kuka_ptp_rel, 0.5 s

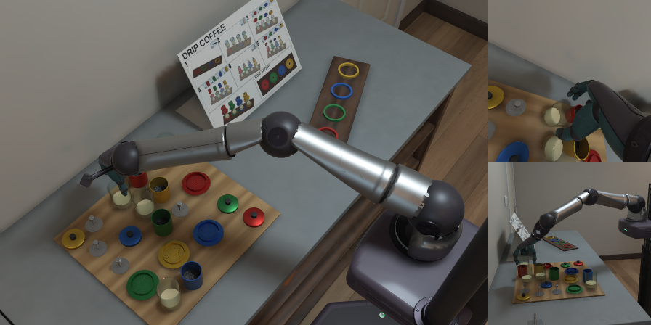R joints -16 80 43 35 -80 56 69, 768 299 981, 0 0 -100, 97 -25 0, 72, tips 15 3 124, 24 90 126, 6 90 125, -10 40 66, -21 39 60. Torso joints 804. Base. Camera -35 720 2180, 39 -46 -80, -76 -65 0

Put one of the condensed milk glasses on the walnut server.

PTP_REL {A1 -0.71, A2 2.94, A3 -1.61, A4 -1.06, A5 -0.42, A6 -2.29, A7 1.48}
GRIP(71.7)
